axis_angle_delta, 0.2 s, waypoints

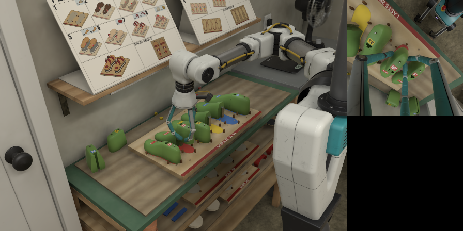R 499 -109 93, 6 -1 -100, -19 98 -2, 31, tips 0 -43 199, 9 6 197, -10 5 197. Base. Camera -148 606 785, 59 -61 -53, -74 -67 -5

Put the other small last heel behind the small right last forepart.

position: 0.0 0.0 -0.6; gripper: 1.6; thumb: 0.1 2.1 -0.4; index: -0.4 -1.5 -0.5; middle: 0.1 -1.2 -0.3
base: 0.0 0.0 0.0
